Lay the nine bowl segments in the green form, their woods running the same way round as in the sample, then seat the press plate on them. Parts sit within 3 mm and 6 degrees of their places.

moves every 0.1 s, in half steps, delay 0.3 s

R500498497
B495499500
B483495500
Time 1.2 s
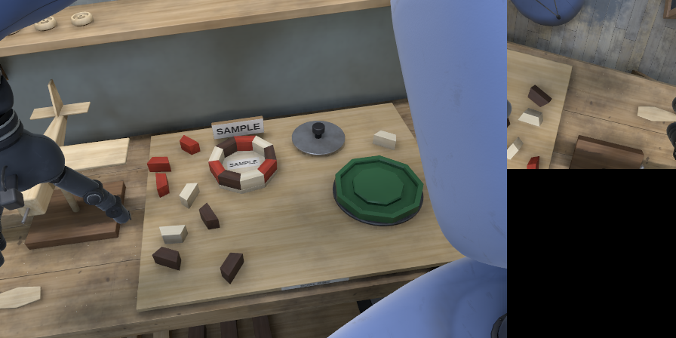C543 R420617347500600499405500468152t500408677i515590678m485590678e521506386

B471492500
B467491500
B473492500
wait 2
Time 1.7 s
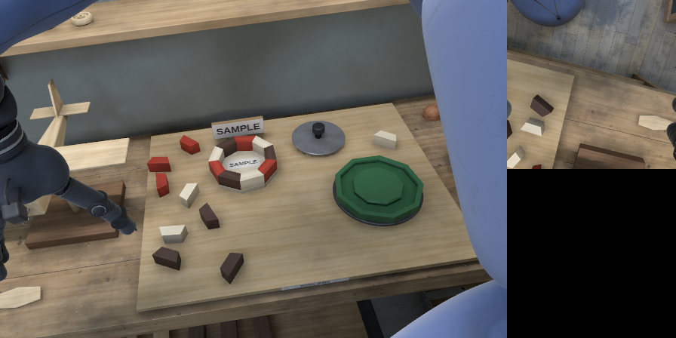C543 R426617338500600499405500468152t500408677i515590678m485590678e526505377

hold
hold
hold
hold
hold
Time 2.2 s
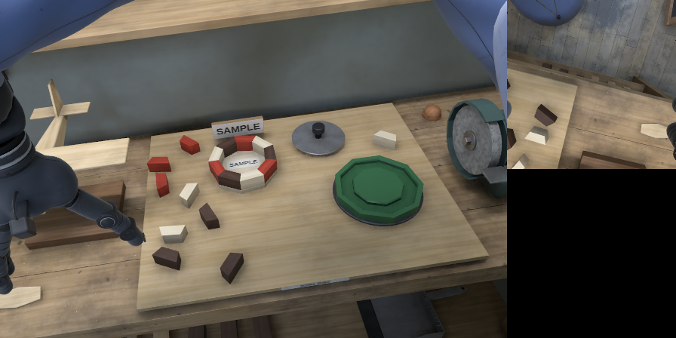C543 R428618337500600498405500469152t500408677i515590678m485590678e528506375

hold
Rt500501500i500499500m500499500
R500500500500498500500t500509500i500491500m500491500
R504504501500496500500t500512500i500488500m500488500
R508512509500490500500t500511499i500489499m500489499
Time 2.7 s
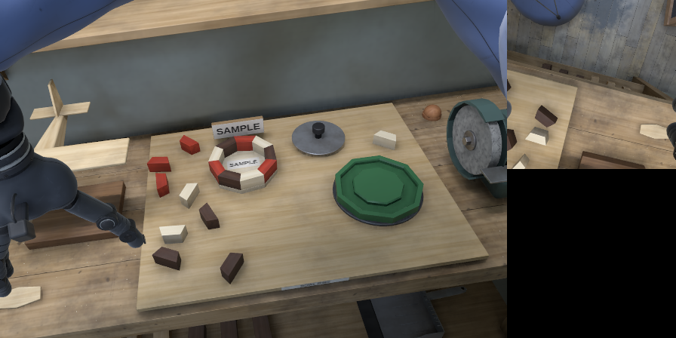C543 R428617336500600499405500468152t500408677i515590678m485590678e528506374

R511520517500486500500t500508499i500490499m500490499
R514528523500484500500t500506500i500489500m500489500
R514530526500482500500t500506500i500488500m500488500
R515530527501480501500t500506500i500488500m500488500
R515530527501480501500t500507500i500488500m500488500
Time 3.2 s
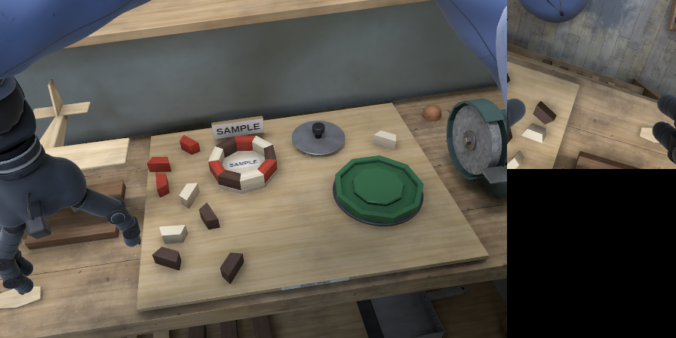C543 R430622339500600499409500460125t500424677i515571678m485571678e530508377

R515530524501480499500t500508500i500488500m500488500
R514530526501480499500t500509500i500488500m500488500e508508511
R514530526501480501500t500509500i500488500m500488500e511508514
R514530526501480501500t500509500i500488500m500488500e512510516
R514530526500480500500t500510500i500488500m500488500e510512516
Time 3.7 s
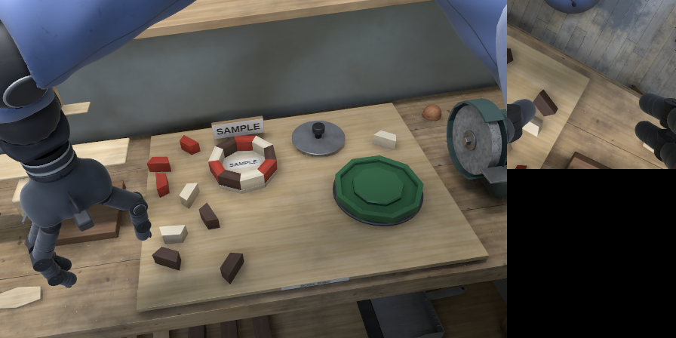C543 R434630347501600499418500443095t500436677i515553678m485553678e533510381

R514530526500480500500t500510500i500488500m500488500
R514530526500482500500t500511500i500490500m500490500
R514530526500482500500t500512500i500495500m500495500
R514530526500480500500t500512500i500496500m500496500
R514530526503480500500t500512500i500498500m500498500
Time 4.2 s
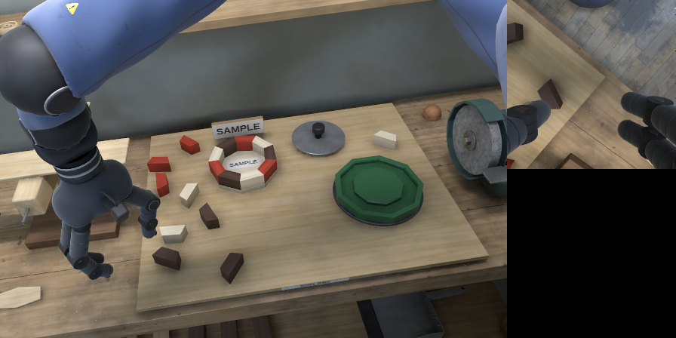C543 R437639355500600499429500429062t500451677i515535678m485535678e536513385

R514530526503480500500t500505499i500494499m500494499
R514530526500480500500t500503500i500499500m500499500
R514530526500480500500t500505499i500497499m500497499e508510511
R514530529501482501500t500502500i500502500m500502500e507508510
R512528524501482501500t500501500
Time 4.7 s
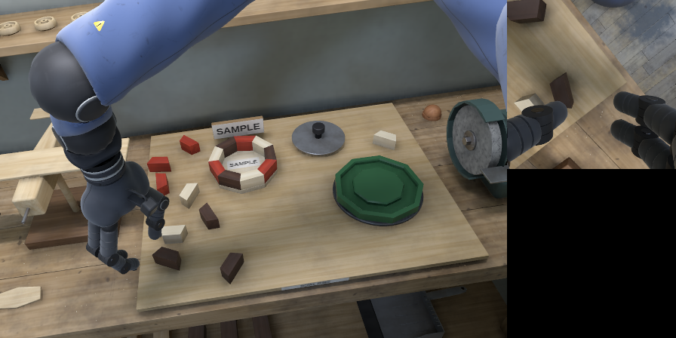C543 R441648362500600499444500417042t500464676i515529678m485529678e538516389

R512528524500480500500
R512528524500482500500
R509524521501486499500
R507514513503490500500
R504506504501494501500
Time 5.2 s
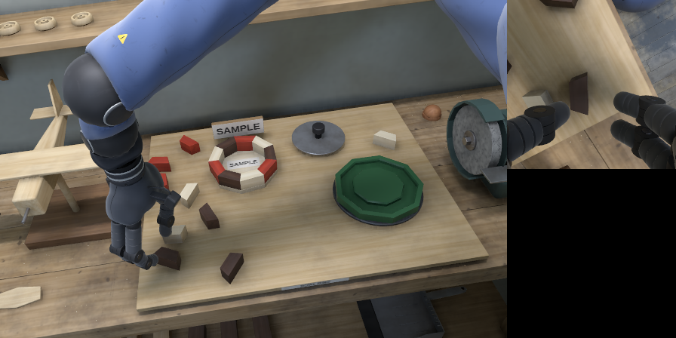C543 R445656369500600499459499409042t500467676i515531678m485531678e540518392

hold
hold
R499498499
hold
hold
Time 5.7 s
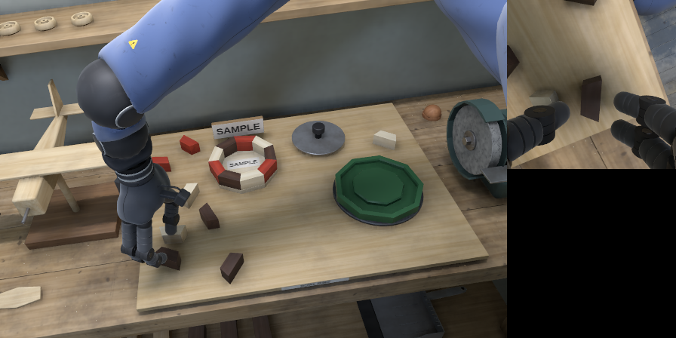C543 R446659372500600500464500407042t500467676i515531678m485531678e541519393

hold
R499498496
R499496493
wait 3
R500510500t500502500i500499500m500499500
R499522501t500510498i500493499m500493499
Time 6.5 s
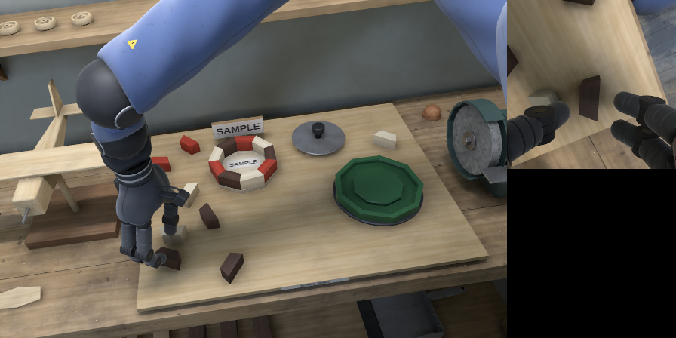C543 R446658371500600500464500407042t500467676i515531678m485531678e540519392

R499534501t500502500i500499500m500499500
R499538501t500511497i500492498m500492498e486524505
R499532499t500498501i500501501m500501501e486520503
R500520497501500499500i500501501m500501501e490516504
R500510497e494512506
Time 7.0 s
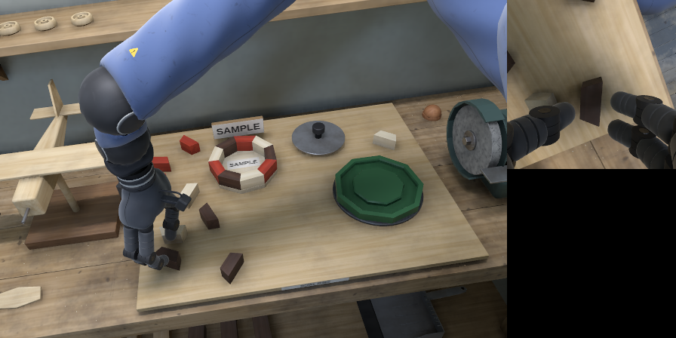C543 R446664372500600500464500407033t500472676i515528677m485528677e538523394

Re497506503
hold
hold
R500500497t500504500i500496500m500496500
R500502497
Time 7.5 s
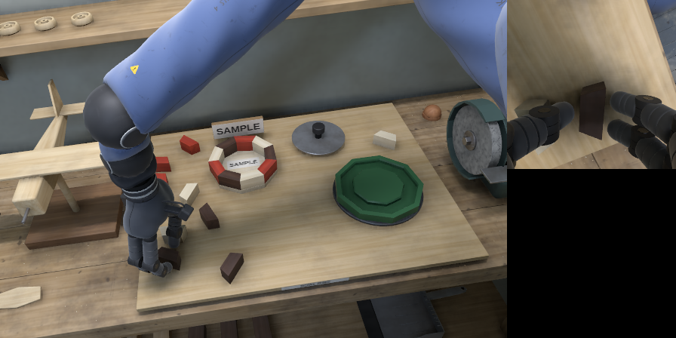C543 R446668372500600500464500407034t500471676i515528678m485528678e537525394

R499504499t500504500i500495500m500495500
R499502499t500504500i500496500m500496500
Rt500504500i500496500m500496500
R500500497t500504500i500495500m500495500
Rt500499500i500500501m500500501
Rt500503499i500498499m500498499
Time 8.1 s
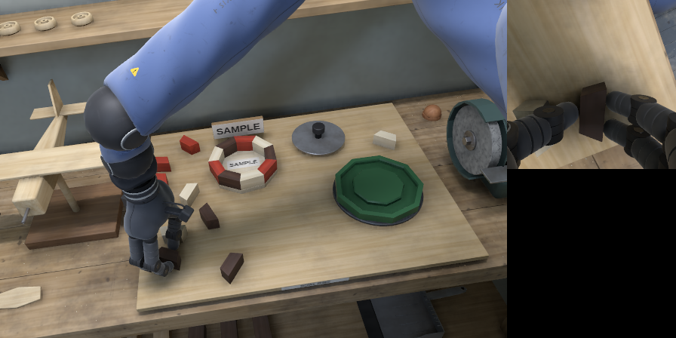C543 R446669372501600500464500407023t500477676i515522678m485522678e537526394

R500496497t500507497i500495498m500495498
R500484497t500510496i500493497m500493497
R500468497t500509497
R506446500500502500500i500493498m500493498
R518432505500508500500e538462497
R549438519500520500500t500509497e566464508
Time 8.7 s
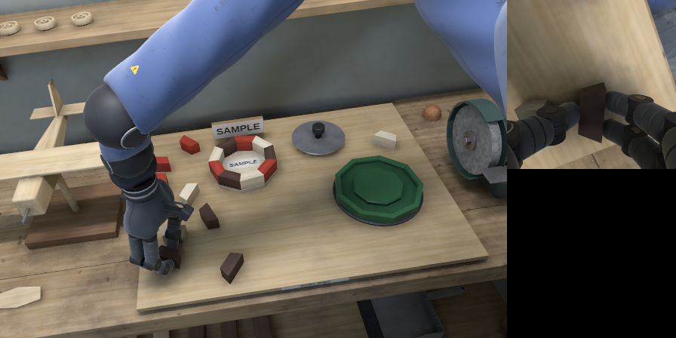C543 R446667372500600500464500407020t500478676i515520678m485520678e538524394

R583456534500532500500e591476523
R611476546500542500500e614492538
R625490552499546499500e622502541
R630498555499550499500e628508538
R629498554499550499500e630510531
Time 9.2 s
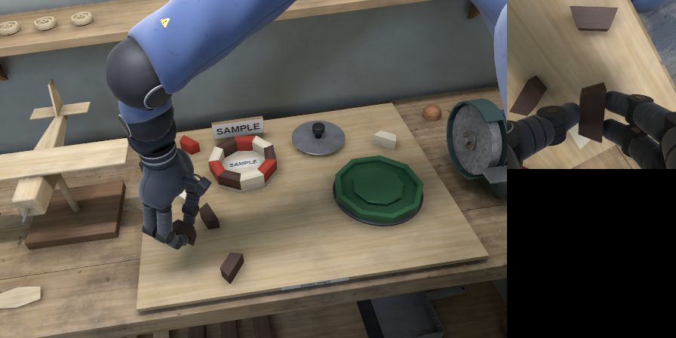C543 R462654379500600501444500417019t500479676i515521678m485521678e558516397

R629498554501550499500e631510524
R628498552501548499500e630510514
R629498554500550497500e631512507
R629496556500550497500e632516501
R628496555500548497500e629518496
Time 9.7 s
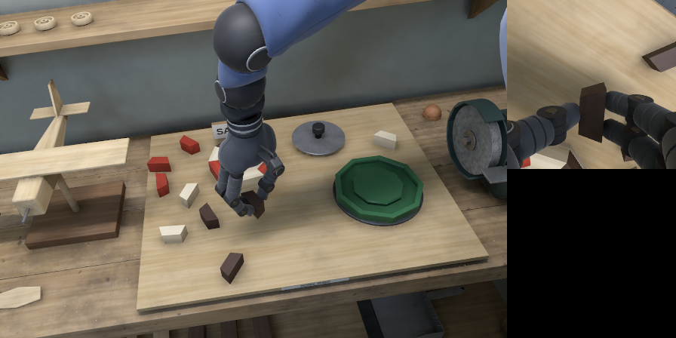C543 R497654394500600500414500450019t500479676i515521678m485521678e594518405

R628498552501548499500e628518488
R618502548501546499500e615520484
R601504542501540499500e595522484
R569506528500526497500
R535506513500514497500
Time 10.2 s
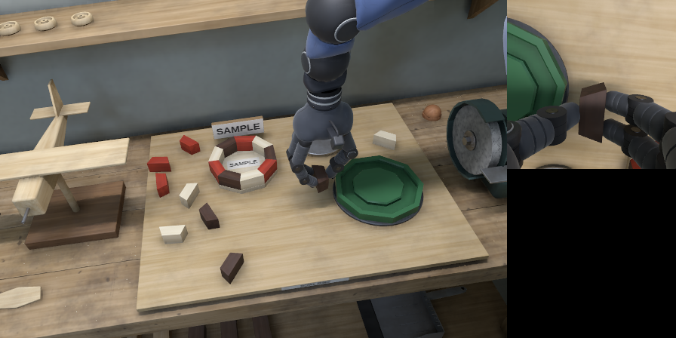C543 R531654409500600500400500493019t500479676i515521678m485521678e629522403

R511504503
hold
R499498499501500499500
hold
R500500497
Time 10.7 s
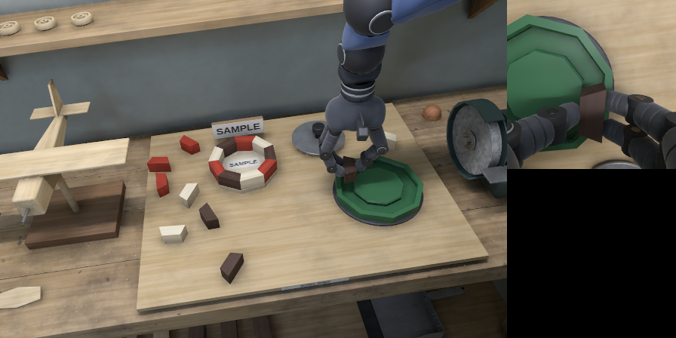C543 R541656413501600500400501506019t500479676i515521678m485521678e638525401

R499510496
R497522494501502501500
R497530494
R497530497
R499524499
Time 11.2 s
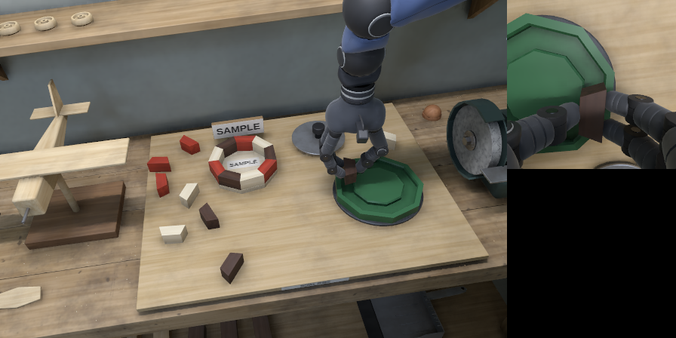C543 R541659413501600500400501507019t500479676i515521678m485521678e638526402

R499518499
R499508496
R499502496
Re501500499
hold
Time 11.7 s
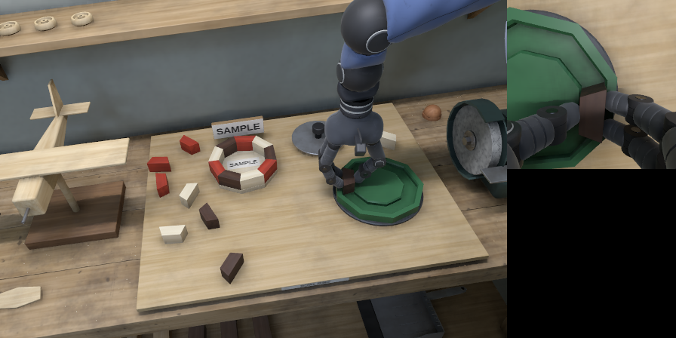C543 R541665413501600501400501507019t500479676i515521678m485521678e637531405

hold
R500498497t500506498i500494498m500494498
R500500497t500502499i500498499m500498499
R497502497t500499500i500501500m500501500
R497502497t500498500i500502500m500502500
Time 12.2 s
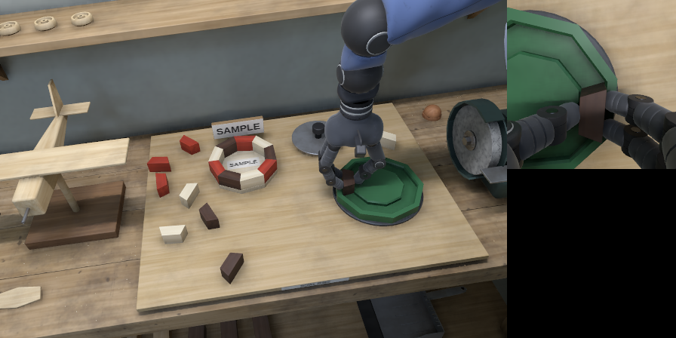C543 R541665413501600501400500507020t500479676i515521678m485521678e637530405

R499492499t500497500i500503500m500503500
R500480497t500496500i500505500m500504500
R496458496500498500500t500492500i500509500m500509500
R487440493500494500500e503468483
R458442485500480500500t500495500e472462491
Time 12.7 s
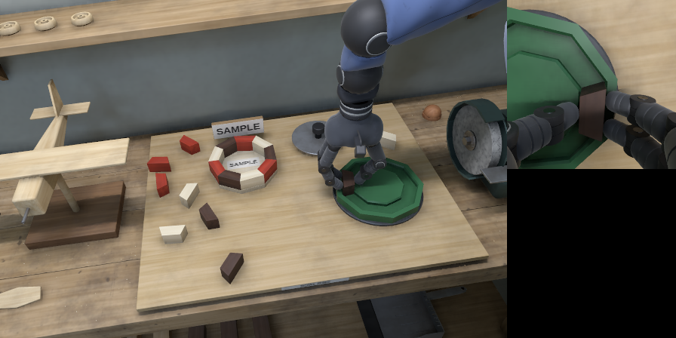C543 R541664413501600501400500507027t500475676i515524678m485524678e637530404

R425458477500464500500e436468503
R393478470499448499500e401476515
R375492465499438499500e378482517
R368498461500434500500e370486514
R364496459501432501500e368488507
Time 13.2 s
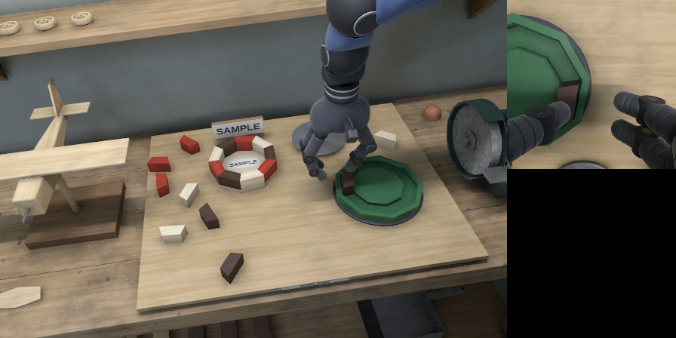C543 R527653409500600501402500482041t500468676i515531678m485532678e625520403

R365496458500432500500e370492503
R366496459500432500500e371494496
R366498459500432503500e374494488
R366498459500432503500e376496481
R365500460501432501500e373500475
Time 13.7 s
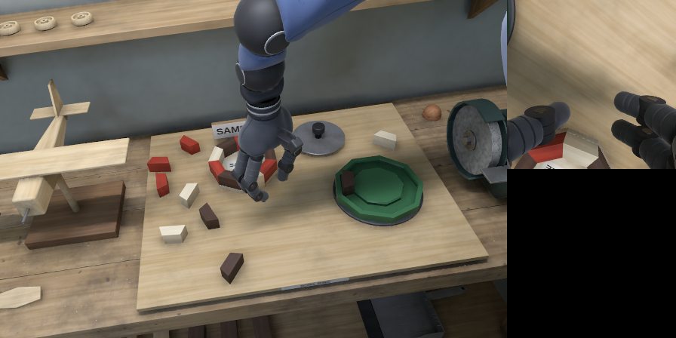C543 R491653399501600500431501428042t500467676i515531678m485532678e588516404

R368502461501434501500e375504471
R375514462499438501500e382510469
R393526470499446501500
R427528479501464501500
R462522489503480503500
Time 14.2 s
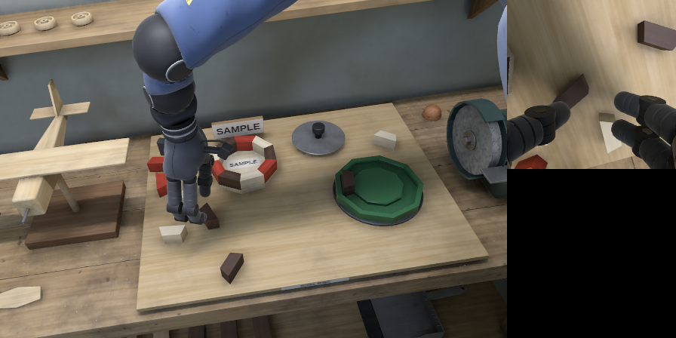C543 R457654388501600500485500401042t500467676i515531678m485532678e553515395

R487512496
hold
hold
hold
R499508499t500503500i500497500m500496500
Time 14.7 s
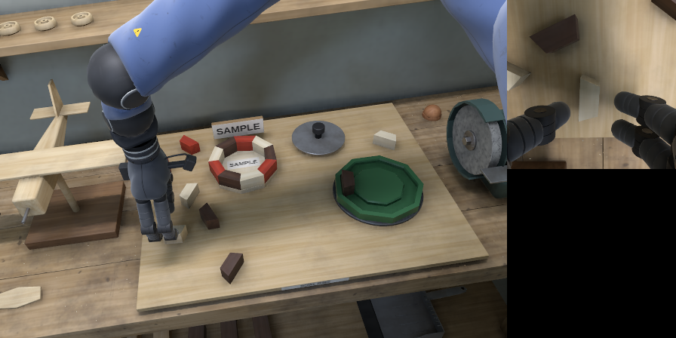C543 R446660386500600500504500400042t500467676i515531678m485532678e542518393

R499520501t500502500i500498500m500498500
R499530501i500497500m500497500
R499534501500500500500t500502500
R499530501t500505499i500495499m500495499e490520507
R500520500t500501500i500499500m500499500
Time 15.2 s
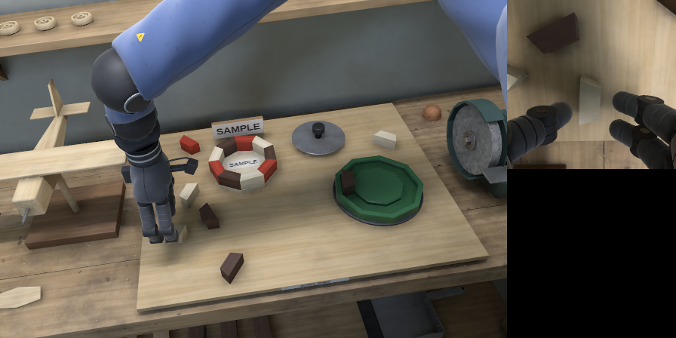C543 R446664386500600500504500400037t500469676i515529678m485529678e542521394

R500508497t500499501
hold
Rm500501500
Ri500501500
Rt500504500i500496500m500496500
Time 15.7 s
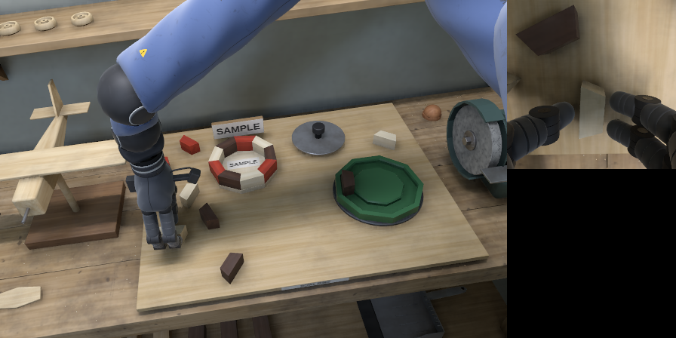C543 R446669386500600500504500400034t500470677i515527678m485527678e540524395

R499500499t500505500
R500502497t500505500i500496500m500496500
R500502497t500505500i500496500m500495500
R499502499t500505500i500496500
Rt500505500i500496500m500495500
Rt500502499i500499500m500499500
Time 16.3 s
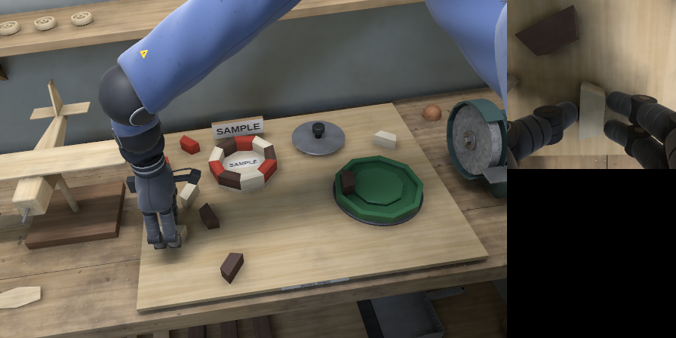C543 R446669386500600500504500400024t500476677i515523678m485523678e540524395

Rt500505498i500497499m500497499
Rt500509497i500494498m500494498
R500496497t500510496i500493497m500493497
R500484497t500510496i500492497m500492497
R500468497
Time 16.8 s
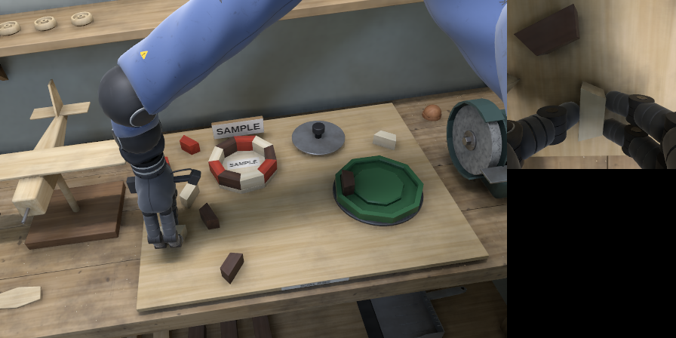C543 R446670386500600500504500400020t500479677i515521678m485521678e540524395

R506446500i500492498
R520434503e530460491
R551438515499498499500e557458498
R583454529e583466512
R611476540500498500500e604476522
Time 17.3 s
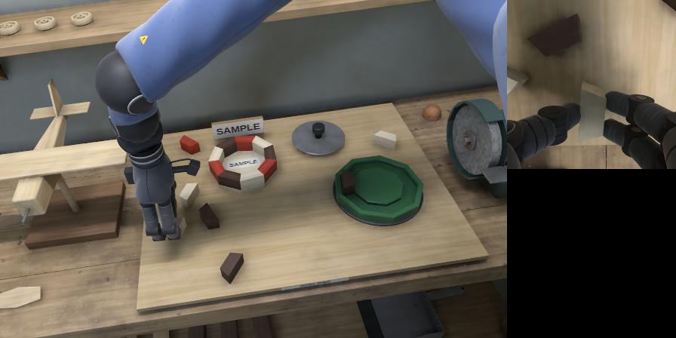C543 R448660387499600500504500400019t500479676i515521678m485521678e545518393

R625490546500498500500e615484525
R631498546e618490522
R631498546501498499500e618492517
R629498545e619492511
R631496546500498497500e619494505
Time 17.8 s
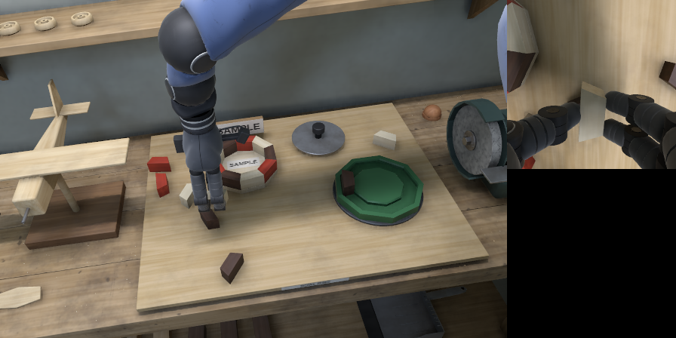C543 R477654398499600500506500400019t500479676i515521678m485521678e573511398

R631496549499498499500e620498501
R629498548500496500500e620500495
R631498546e618502490
R631496546501498499500e616506485
R628496546e612510481
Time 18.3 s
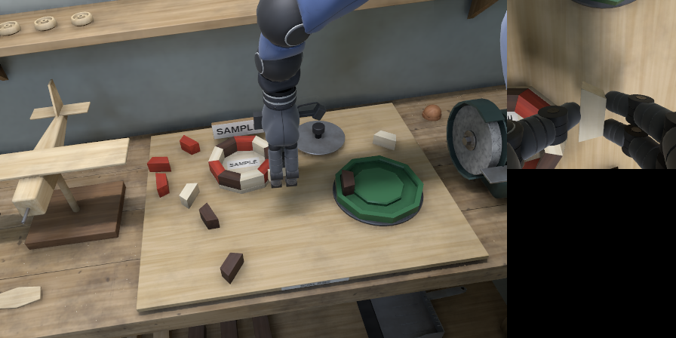C543 R511654411498600500508500400019t500479676i515521678m485521678e606509399

R626498545500498497500e607512478
R617500541e595514478
R601502536501498499500e591530485
R569506525e571540499
R539508512e542538507
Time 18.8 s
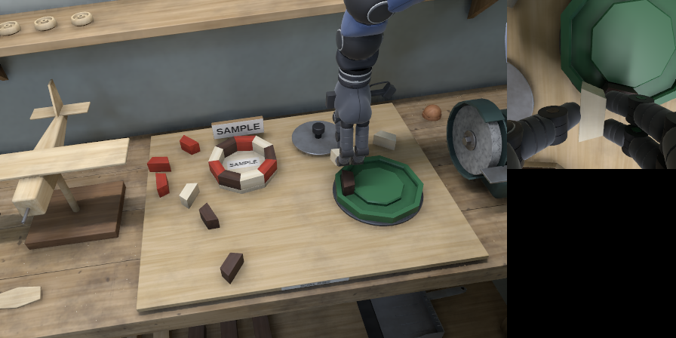C543 R546654424498600500510500401019t500479676i515521678m485521678e637511393

R513504504e514522509
Re503510506
hold
hold
R497508497499500496500e491516514
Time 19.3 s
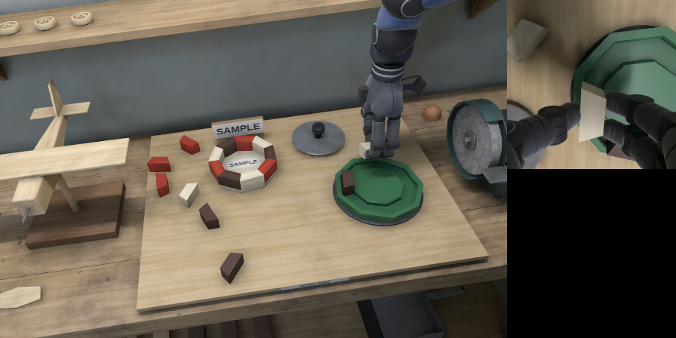C543 R556656428498600500511501401019t500479676i515521678m485521678e648517393

R496520499497500494500e485530525
R494528500497500494500e495546530
R496530499e511556529
R499526496e517552523
R500518497e514540517
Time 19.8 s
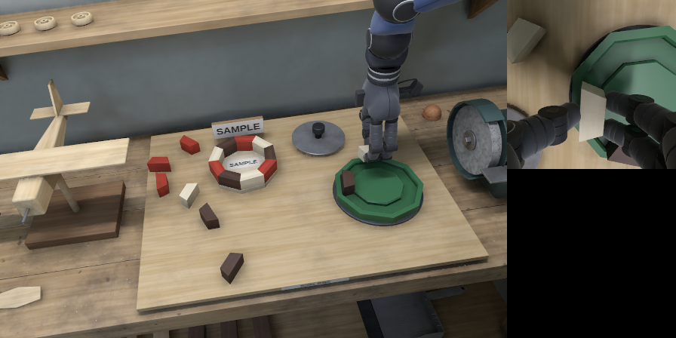C543 R556660428501600499511499401019t500479676i515521678m485521678e646522397

R499508496
R499502496
hold
hold
R499500499t500507498i500493498m500494498e510516504
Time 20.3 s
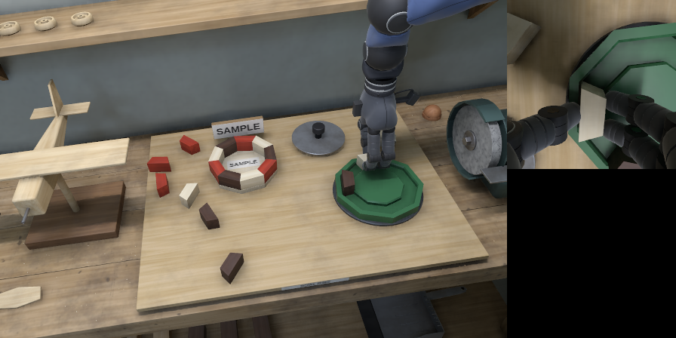C543 R556665428502600499511499401019t500479676i515521678m485521678e648530401

Rt500502499i500498499m500498499e513526507
R499502499t500499500i500501500m500501500e514530509
Rt500498500i500502500m500502500e513526507
R497492497t500497500i500503500m500503500
R497480497t500496500i500504500m500504500
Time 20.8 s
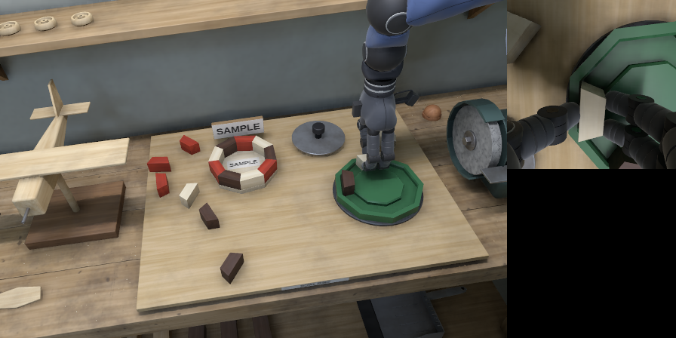C543 R556665428501600499511499401021t500478677i515522678m485522678e649534402

R500456500500502500500t500491500i500508500m500508500
R507440507501510501500i500507500m500507500
R526444536504532501500
R545464565507556502500t500498500e534502484
R559492587508572503500e536520491
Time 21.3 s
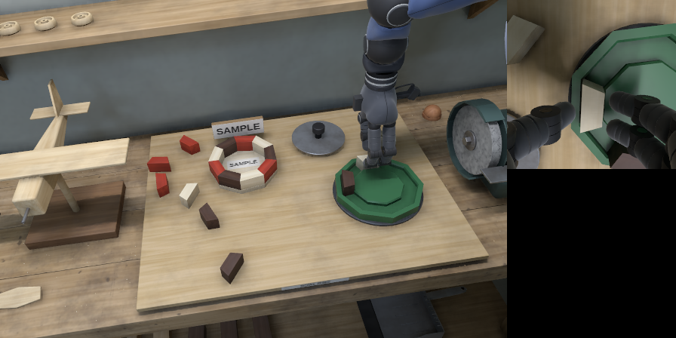C543 R556658429501600500508500400038t500469677i515529678m485529678e652532399

R562518593508576503500e533536499
R547528569506560503500e524538505
R525522537504534501500
R508512511506514500500
R500502500504504499500
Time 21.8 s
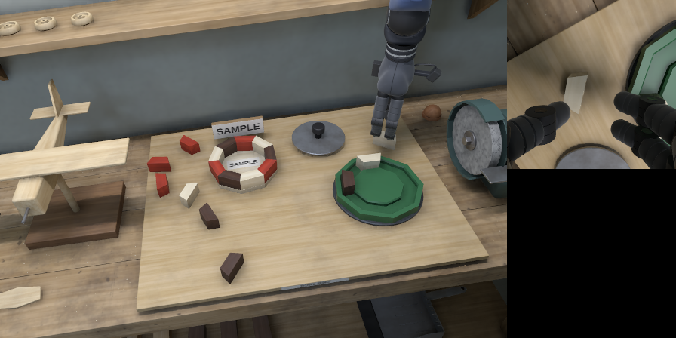C543 R570658450500600504452504412041t500467677i515531678m485531678e661537397

hold
hold
R499510499t500503500i500497500m500497500
R499520499t500503499m500498499
R496530499t500503500m500497500
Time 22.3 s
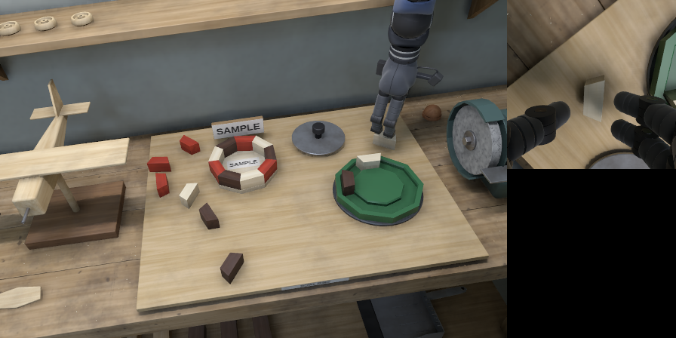C543 R571659452500600506447505416041t500467677i515531678m485531678e661538398

R496534499t500503499i500498499
R497530497t500500501i500499500
R500518497
R500508497
hold
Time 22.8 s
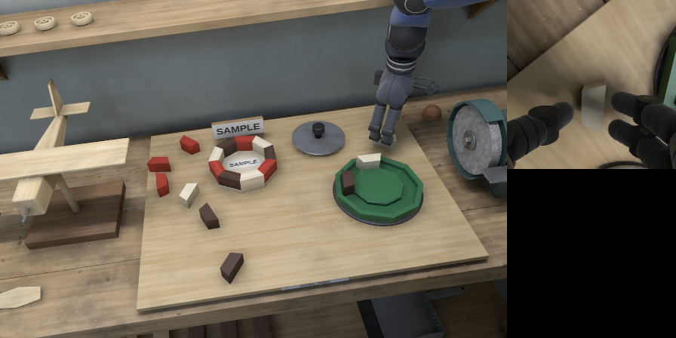C543 R571667452500600506447505416034t500471676i515528678m485528678e660542400

hold
R497496497
hold
hold
hold
R497496497
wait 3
R500498497t500506499i500495500m500495500
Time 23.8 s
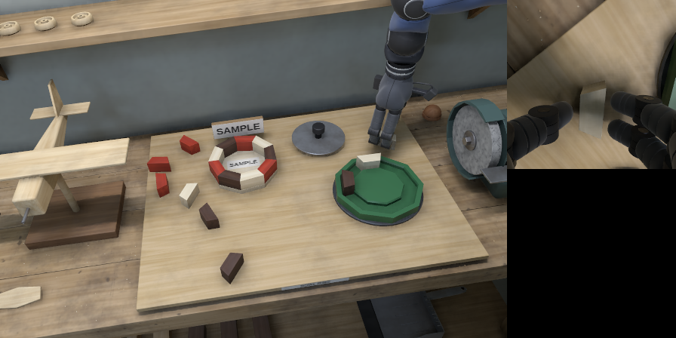C543 R570669452500600506447506416035t500470677i515528678m485528678e660543400

R500500497
R500502497t500506500i500495500m500495500
R499502499t500505500i500495500m500495500e500502500
R499500499t500505500i500495500m500495500e500502500
Rt500501500i500495500m500495500e503504500
Rt500503499i500498499m500498499
Rt500508497i500496498m500496498
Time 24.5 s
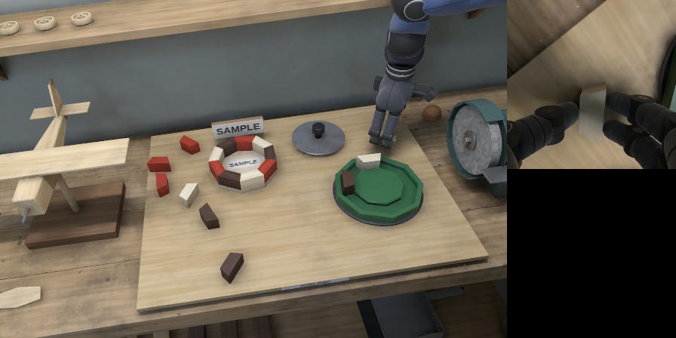C543 R571670452500600506447505416022t500477677i515522678m485522678e660543400

R497496497t500511495i500494497m500494497
R497484497t500510496
R499466496i500492498m500492498
R496444490500502500500
R491430479499504501500e505470485
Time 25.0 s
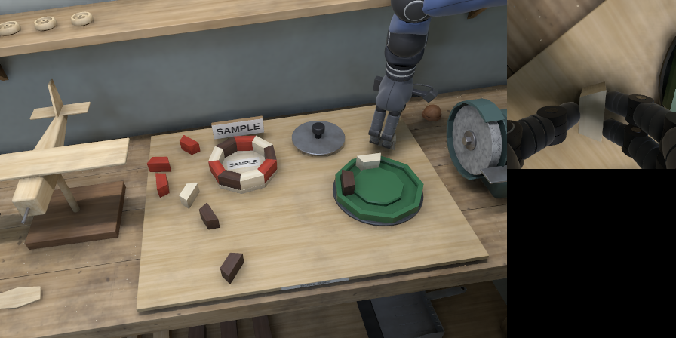C543 R570670452500600506447505416020t500479676i515521678m485521678e660543400

R474434450500510500500e497464486
R455452418500516500500
R440476394500522500500
R434490383499524499500e467486512
R432498377499526499500e454484516
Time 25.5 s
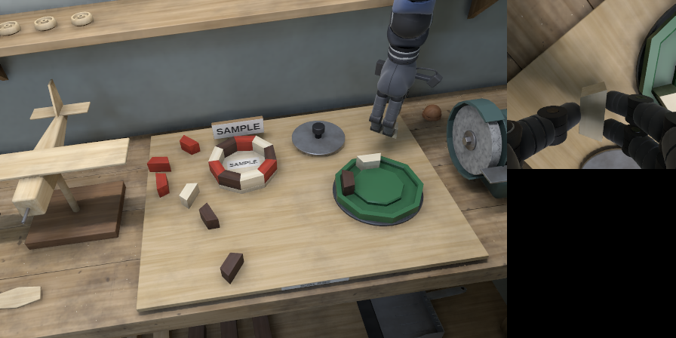C543 R567655445500600507442505419019t500479676i515521678m485521678e660535397

R430500376497526500500e446484519
R437504383499524501500e449488519
R444506398499522501500e447490520
R462508429497514500500
R478508460497508500500
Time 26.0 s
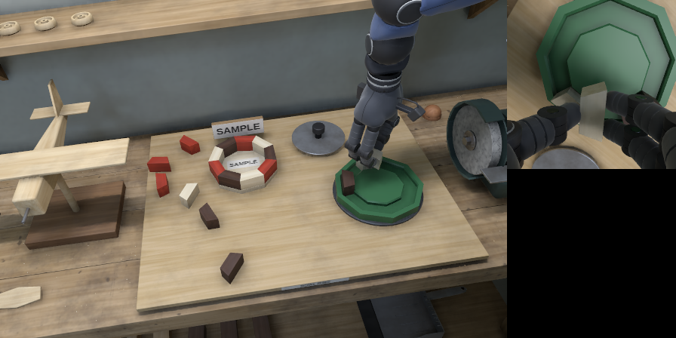C543 R550654414502600507425506434019t500479676i515521678m485521678e648530400

R492506483
hold
hold
R499510499496500507500
R501524501493500510500
